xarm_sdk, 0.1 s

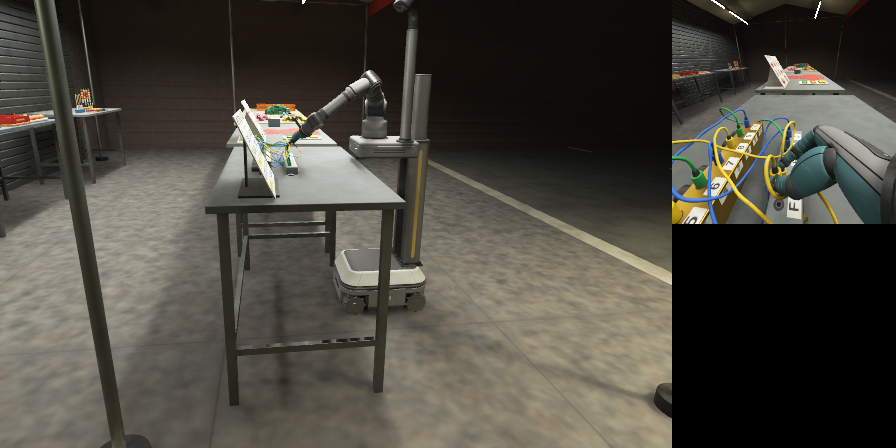R 520 140 922, 71 -14 -69, -22 -98 -2, 2, tips 12 28 105, 13 48 106, 5 38 53. Base. Camera 610 2263 1203, -15 -94 -31, -99 15 2
arm.set_servo_cartesian([519.5, 139.8, 921.7, -178.6, -46.1, -13.5])
arm.set_gripper_position(26)
arm.move_thumb(11.9, 27.7, 104.9)
arm.move_index(13.2, 48.0, 106.0)
arm.move_middle(5.3, 37.7, 52.5)
base.move(0.0, 0.0, 0.0)

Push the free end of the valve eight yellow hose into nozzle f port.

arm.set_servo_cartesian([520.5, 139.6, 900.6, -176.4, -47.4, -16.3])
arm.set_gripper_position(0)
arm.move_thumb(14.9, 50.7, 96.0)
arm.move_index(17.1, 25.2, 96.1)
arm.move_middle(5.3, 37.7, 53.3)
base.move(-0.1, -0.2, 0.0)
